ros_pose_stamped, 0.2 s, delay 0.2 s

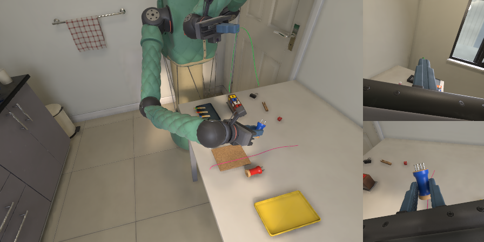R 926 -48 150, -13 90 -41, 95 23 20, 23. L 802 -104 471, 95 25 16, 26 -97 0, 0. Camera 1303 -389 647, -72 14 -68, 28 96 -10
right_pose: {position: {x: 0.9263, y: -0.0481, z: 0.1499}, orientation: {x: -0.477, y: -0.690, z: -0.399, w: 0.371}}
right_gripper: {position: 0.0226}
left_pose: {position: {x: 0.8018, y: -0.1043, z: 0.4712}, orientation: {x: -0.644, y: -0.084, z: -0.754, w: 0.098}}
left_gripper: {position: 0.0000}

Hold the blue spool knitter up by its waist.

right_pose: {position: {x: 0.8721, y: -0.0820, z: 0.1790}, orientation: {x: -0.447, y: -0.599, z: -0.459, w: 0.480}}
right_gripper: {position: 0.0000}
left_pose: {position: {x: 0.8016, y: -0.1045, z: 0.4712}, orientation: {x: -0.644, y: -0.085, z: -0.754, w: 0.098}}
left_gripper: {position: 0.0003}
